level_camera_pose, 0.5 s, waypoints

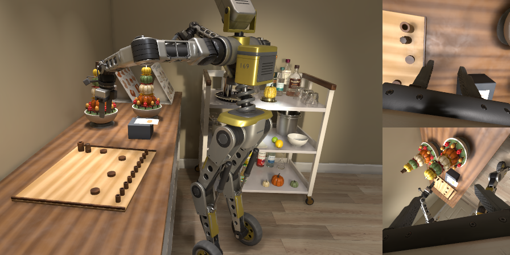R -76 126 1757, -45 65 -62, 65 71 28, 110. L -375 369 1180, -14 99 10, 20 -7 98, 50. Base. Camera 520, 1 34 94, 100 -4 0
R481531689455565438565571528110 L406592545486599510520493598050 B500500500

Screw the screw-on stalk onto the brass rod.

R481531689456566439566570528110 L396606522497600501502499600042
